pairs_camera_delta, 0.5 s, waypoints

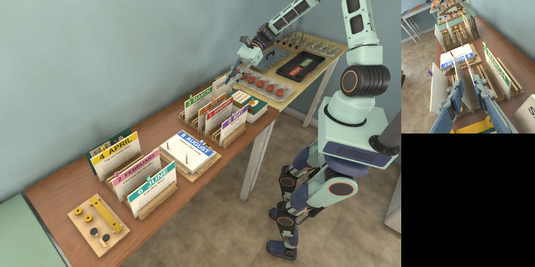R 135 -238 1054, -60 80 -5, -67 -46 57, 24. Base. Camera 744, 2 -72 -69

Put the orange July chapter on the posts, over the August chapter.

position x=+2 y=+7 z=+28 rotation rx=+6.2 ry=-4.0 rz=-3.7 | base forward=+0 left=+0 turn_left=+0.0
